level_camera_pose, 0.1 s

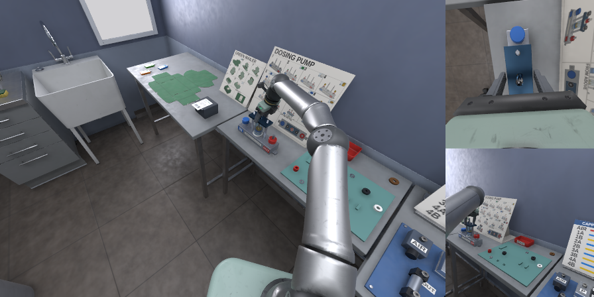R 198 582 745, -17 96 22, 78 0 62, 60. Base. Camera 729, 0 74 67, 100 0 0
R550645436483596522578500562060 B500500500

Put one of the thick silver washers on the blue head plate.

R550643436
